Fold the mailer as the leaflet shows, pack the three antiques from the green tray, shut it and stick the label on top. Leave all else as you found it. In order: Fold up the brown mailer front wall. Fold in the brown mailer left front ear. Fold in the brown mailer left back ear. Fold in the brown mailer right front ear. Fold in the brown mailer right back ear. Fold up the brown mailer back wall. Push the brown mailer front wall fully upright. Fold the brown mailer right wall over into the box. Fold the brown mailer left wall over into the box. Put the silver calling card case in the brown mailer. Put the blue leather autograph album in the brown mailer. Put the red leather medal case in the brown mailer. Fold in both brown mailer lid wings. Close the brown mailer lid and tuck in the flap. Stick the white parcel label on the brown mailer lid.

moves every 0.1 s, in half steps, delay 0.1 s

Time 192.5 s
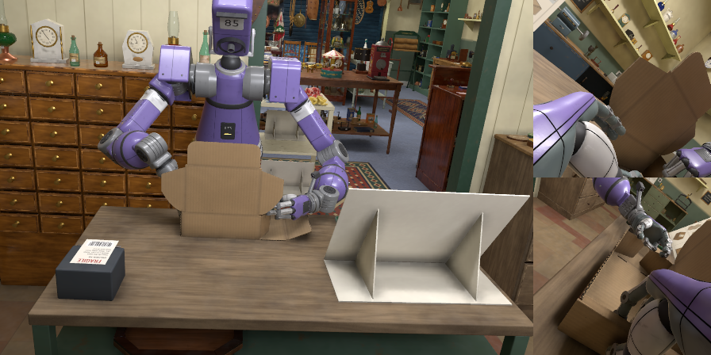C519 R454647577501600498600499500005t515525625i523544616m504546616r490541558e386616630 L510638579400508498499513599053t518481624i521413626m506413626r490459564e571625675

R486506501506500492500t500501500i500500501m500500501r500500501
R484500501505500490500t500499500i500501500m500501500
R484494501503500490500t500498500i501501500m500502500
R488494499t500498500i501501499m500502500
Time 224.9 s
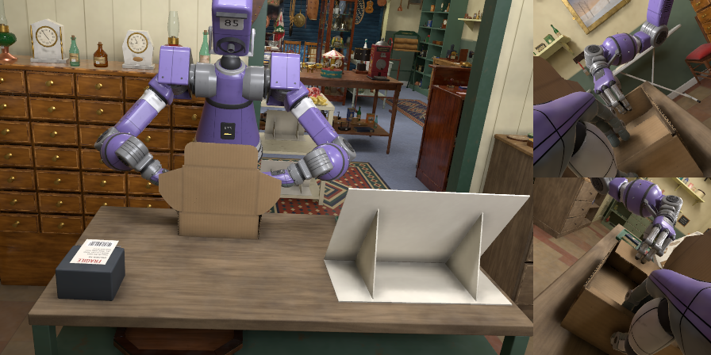C519 R448645577519598499598481499005t516540623i524559625m506560624r490543556e381617637 L502638579468595499595532506041t515481624i524425626m506425625r490460566e570613642

Lm500501501
L500502498500500498500
hold
hold
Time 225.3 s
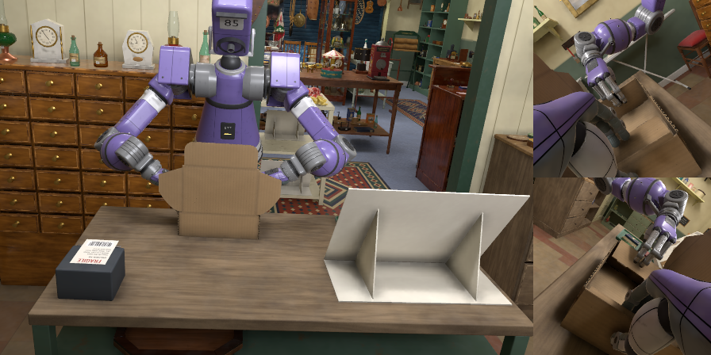C519 R448645577519598499598481499005t516540623i524559625m506560624r490543556e381617637 L501639579474597498596526506041t515481624i524425626m506425626r490460566e570612641

L504506498500500504500t500498500i499503500
L508506498500500508500t500492500i499506500
L510506499499500510500t500494501
L508506498500500508500t500501500i500501499m500501499
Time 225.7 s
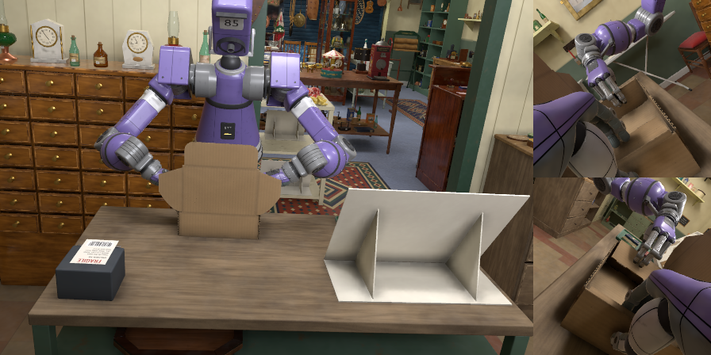C519 R448645577519598499598481499005t516540623i524559625m506560624r490543556e381617637 L502639579470596498595530506037t515479624i524428626m506425626r490460566e570613643

L506510500502500506500t501495499i500504499m500506498r500500499
L504510498r500500498
L504512498t501492499i500505500r500500497
L502512498500500502500m500503500
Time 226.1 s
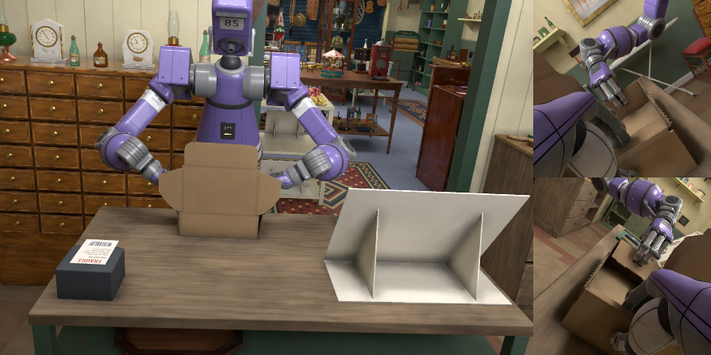C519 R448645577519598499598481499005t516540623i524559625m506560624r490543556e381617637 L503640579467594498594533506033t515477624i524430625m506429625r490460565e570614644

L502512500r500500498
L502512500i499505499m500503500
L500514500500500496500
L498518498502500492500m500504499
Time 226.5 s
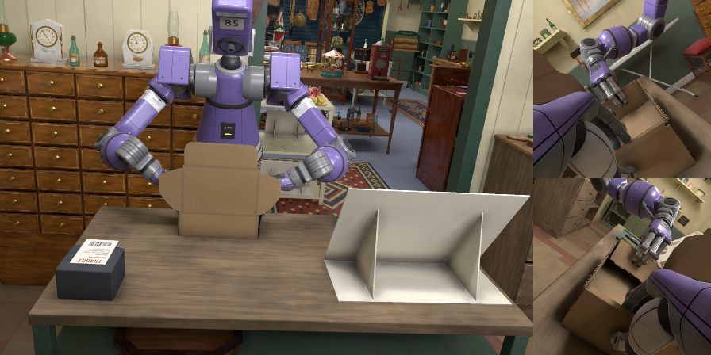C519 R448645577519598499598481499005t516540623i524559625m506560624r490543556e381617637 L504641579466594498594534506029t515474624i524430626m506429625r490460563e570614645

L498518498503500490500
L498516498501500490500i500504499
L498512498501500488500t500496499i500504500m500503500
L498512498501500486500t500495499i500504500m500503500
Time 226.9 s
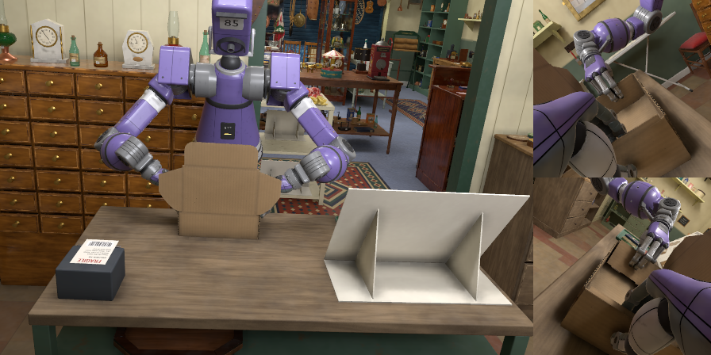C519 R448645577519598499598481499005t516540623i524559625m506560624r490543556e381617637 L503644579472596498596528507023t516471624i523433625m506432624r490460562e570614643

L498514498503500484500t500494499m500504500r500500499
L498518498503500484500t500493499i500505499m500504499
L496520498503500486500t500492498i500506499m500505499r500499500
L498522500503500486500t500490498i499507499m500505499r500499500
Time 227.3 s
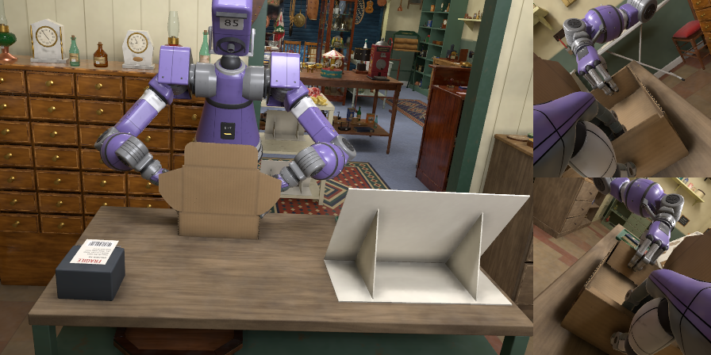C519 R448645577519598499598481499005t516540623i524559625m506560624r490543556e381617637 L503645579482598498598518507018t516469623i524436625m507435624r490459560e569612641

L498522500t500489497i499507498m499505499r500499500
Lt501488497m499505499r500500499
L500520500504500498500t500491498i500504499m500503500r500500498
Lt500494499i500502500m500501500r500500498
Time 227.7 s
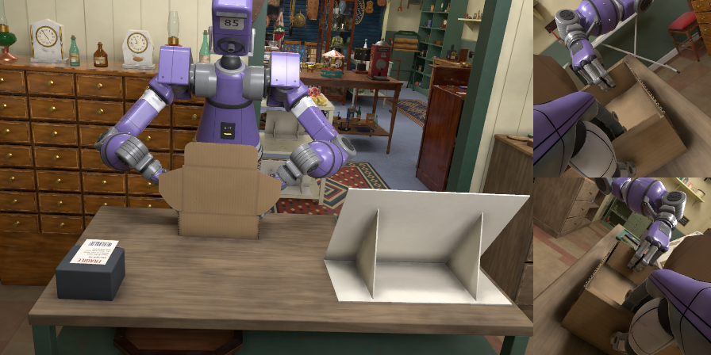C519 R448645577519598499598481499005t516540623i524559625m506560624r490543556e381617637 L503645579487599498599513507015t516468623i523439624m506438624r490457558e569612640

Lt500496499i500501500
L500518498t500498500m500499501r500501500
Lt500499500i499500500r500501502
Lt500499500i500499500m500498501r500502504
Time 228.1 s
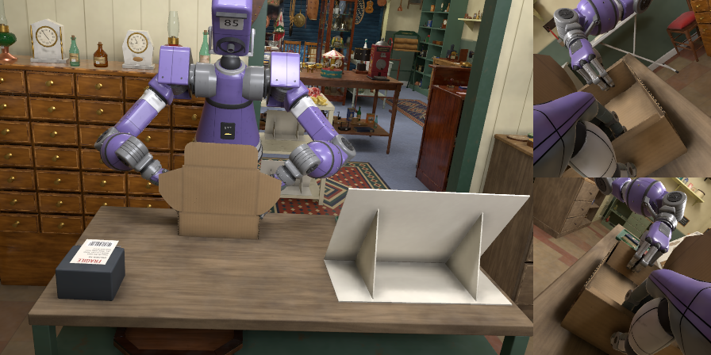C519 R448645577519598499598481499005t516540623i524559625m506560624r490543556e381617637 L503645579488599498599513506018t515470624i524438625m506437624r490457556e569612640

L502516500t500499500r500502505
Lt500499500r500502506
Lr500501506
L502510500504500502500t500500499r500501507e504496500
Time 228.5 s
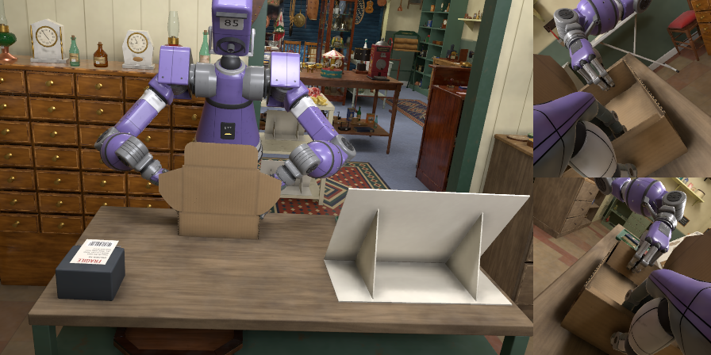C519 R448645577519598499598481499005t516540623i524559625m506560624r490543556e381617637 L503645579487599498599513507020t515471624i524436625m506435625r490459557e569612640

L504496500504500508500
L504488500503500514500
L504488498501500520500t500498500i500502500m500502499
L508490498501500524500t500493499i499505499m500504498r500500499
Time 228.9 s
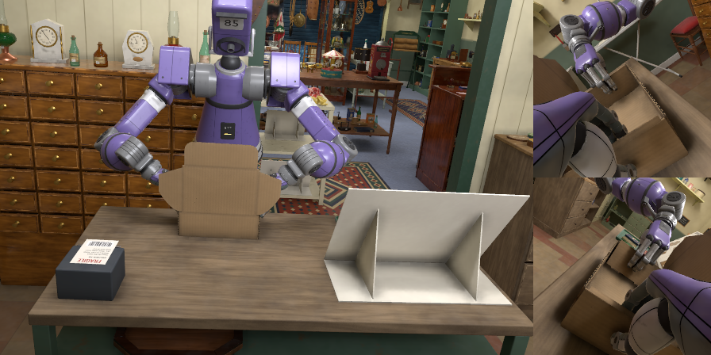C519 R448645577519598499598481499005t516540623i524559625m506560624r490543556e381617637 L503643579480598498598520507022t515472624i524435625m506434625r490459563e571612642

L508494498499500526500t501488498i499507499m500506498r500500497
L506500498499500520500t501490498
L502510498t501494498m500504499r500500497
L498518498t500498500i500503499m500502500r500499497
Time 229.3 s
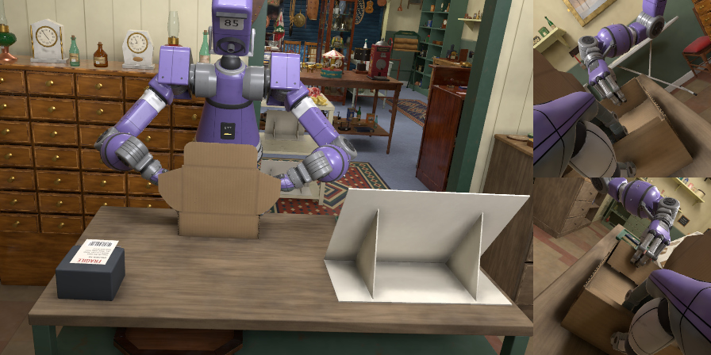C519 R448645577519598499598481499005t516540623i524559625m506560624r490543556e381617637 L504642579465594498593535507015t515467623i524437626m506437625r490459561e571614645

L498522498500500498500t500499500i500501499m500501500
L496524498502500494500t500501500m500500501r500499499
L496518498503500488500t500501500r500500502
L496516498503500484500i500501500m499500500r500501503
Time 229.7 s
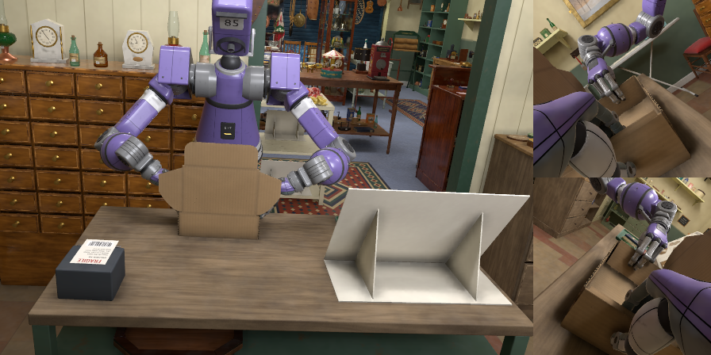C519 R448645577519598499598481499005t516540623i524559625m506560624r490543556e381617637 L504644579467594497594533507018t515469624i524437625m507436625r490458557e570614645

L496518498503500482500m500500499r500501505
L496518500503500482500t500501500
L494520500505502482500r500500505
L494520500505502486500r500500505
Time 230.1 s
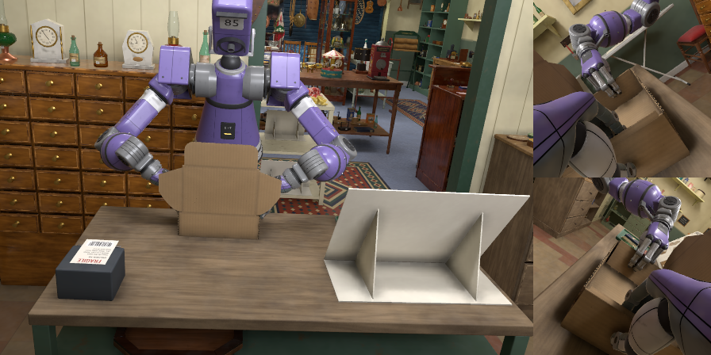C519 R448645577519598499598481499005t516540623i524559625m506560624r490543556e381617637 L503645579478597497597523507019t515470624i524436625m506435625r490459559e570612642

hold
Lt500498500m500502500
Lt500497500i499502500r500500504
Lr500500503
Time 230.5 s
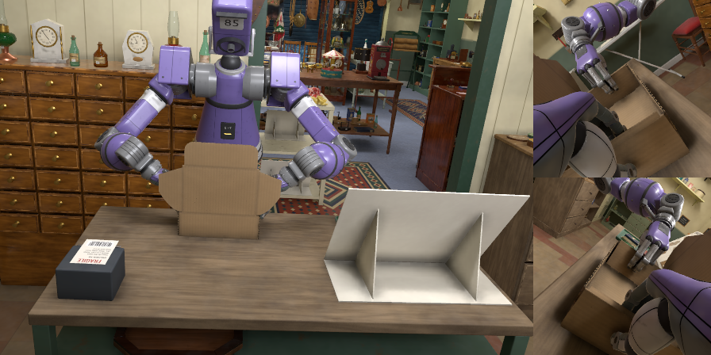C519 R448645577519598499598481499005t516540623i524559625m506560624r490543556e381617637 L503645578481598497598519507019t515470624i524437625m507436625r490459559e570612642

hold
Lt500499500
L500514502506500500500t500492498i500504499m500503499
L502504502506500506500t501482494i499509497m499508497
L504500500504502508500t503472489i498514495m499513495r500499501
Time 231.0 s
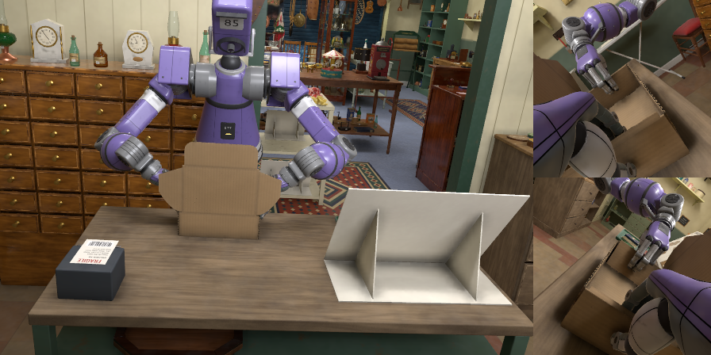C519 R448645577519598499598481499005t516540623i524559625m506560624r490543556e381617637 L503645579479598498598521507016t515469624i524438625m506437625r490459560e570612642

L504502500502502508500t503472488i498515494m499513494r500499498
L506502500502500508500t504472488i498515494m499513494
L508504500502498508500t504472488m499513494r500499498
L506504500502500506500t504473489r500500498
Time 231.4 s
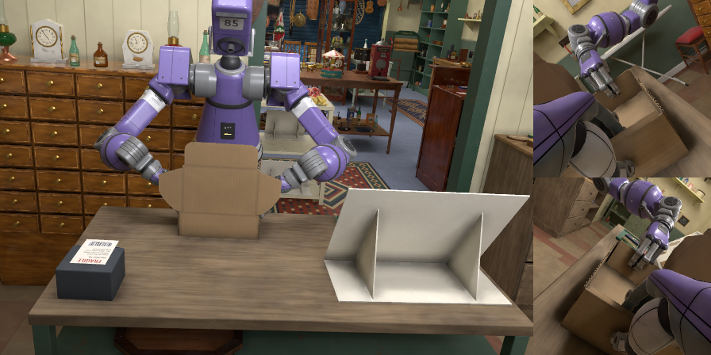C519 R448645577519598499598481499005t516540623i524559625m506560624r490543556e381617637 L504645579474596498596526506013t515466623i524439625m506438625r490457558e570613643

Lr500500498
hold
hold
hold
hold
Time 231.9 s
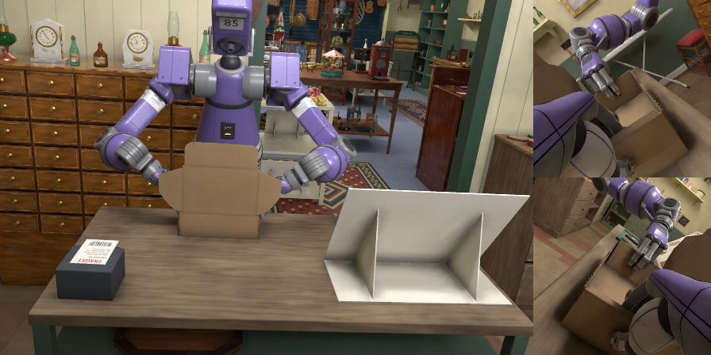C519 R448645577519598499598481499005t516540623i524559625m506560624r490543556e381617637 L504645579473596498596527506012t515466623i524439625m505438625r489456557e570613644

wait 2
L504506498502498502500
L504512498502498504500
L504516498
L504520498502500504500
L504524498504498504500
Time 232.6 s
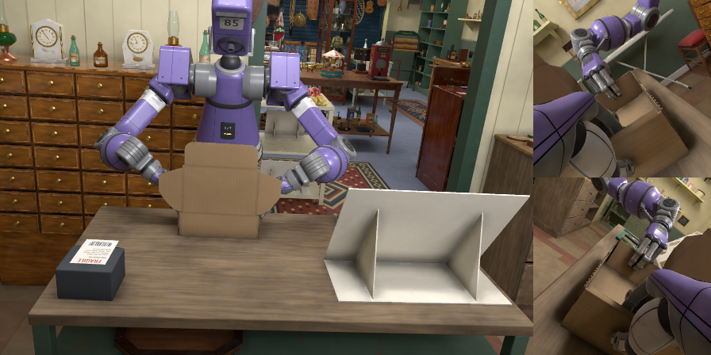C519 R448645577519598499598481499005t516540623i524559625m506560624r490544556e381617637 L504645579471596497596529505012t515466623i524439625m505439625r489456557e570614644

L504528498504498504500
L502530498504498498500
L502532498506498492500
L500532498509498488500
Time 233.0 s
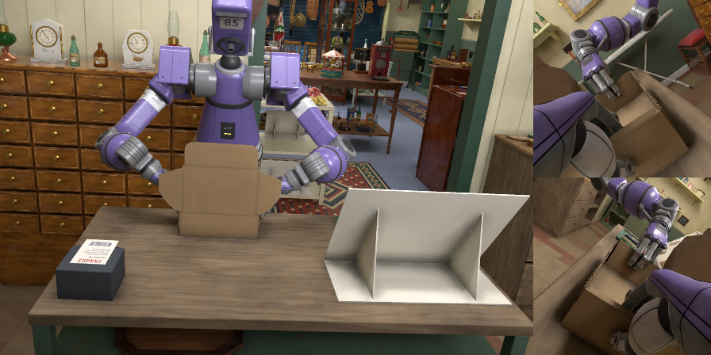C519 R448645577519598499598481499005t516540623i524559625m506560624r490544556e381617637 L504645579473596496596527505012t515466623i524439625m505439625r489456557e570614644

L500534498509498488500
L500534498507498488500
L500536498507498486500
L500536498509498486500
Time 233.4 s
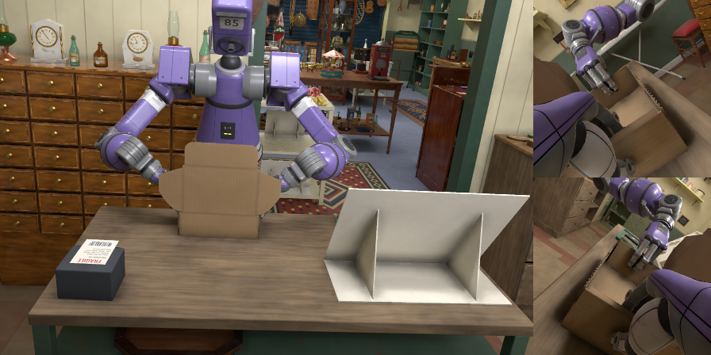C519 R448645577519598499598481499005t516540623i524559625m506560624r490544556e381617637 L504645579482598496598518506010t516466623i524441624m505441624r489456555e570612642

L500538498509498488500
hold
hold
L500536500508498498500
